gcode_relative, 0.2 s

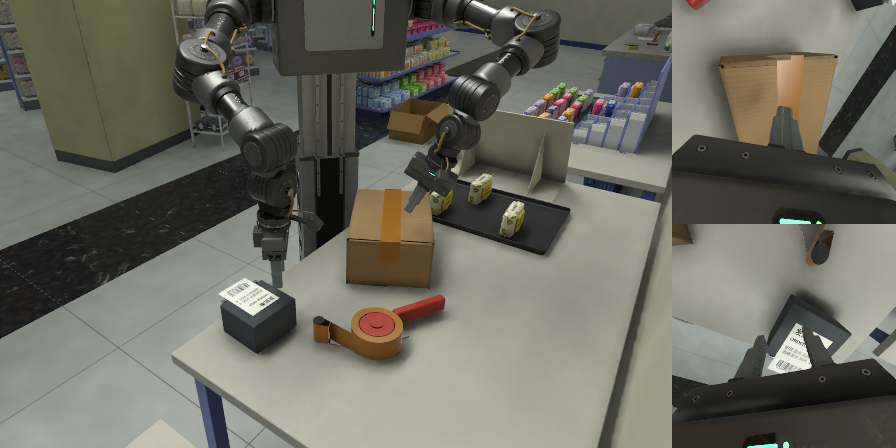R 595 -255 903, 0 0 -100, 98 -19 0, 50. L 495 75 978, -17 -39 -90, -52 -75 42, 0. Base. Camera 1422 -321 1494, -85 20 -49, 22 97 0

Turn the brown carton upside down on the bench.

T2 G91 G1 X0.0 Y0.0 Z0.0 A0.0 B0.0 C0.0 S1.0
M100 (base) -6.8 0.3 -5.2
